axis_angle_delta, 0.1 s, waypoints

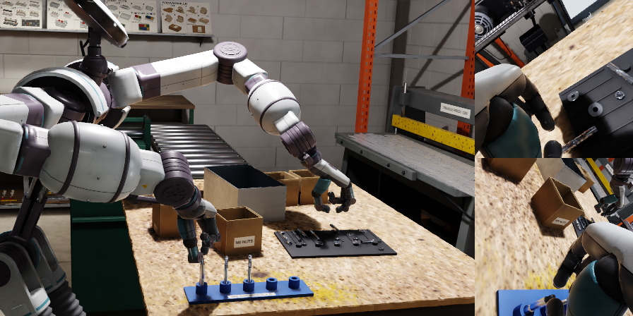R 431 -401 93, 20 2 -98, 35 93 9, 7, tips 24 39 133, 26 77 135, 8 54 93. L 797 97 56, 0 0 -100, -98 -20 0, 6, tips 25 -38 132, 27 -75 134, 9 -54 92. Base. Camera 481 -1726 615, 1 98 -21, 100 0 4

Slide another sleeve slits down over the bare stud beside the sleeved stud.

right position: 0.1 0.0 0.0; rotation: -0.56 0.77 0.30 0.2; gripper: 0.6; thumb: 0.0 0.0 0.0; index: 0.0 0.0 0.0; middle: 0.0 0.0 0.0
left position: 0.5 -0.9 -3.1; rotation: -0.01 0.01 1.00 3.2; gripper: 0.8; thumb: -0.1 0.0 0.1; index: -0.1 -0.3 0.1; middle: 0.0 0.0 0.1
base: 0.0 0.0 0.0
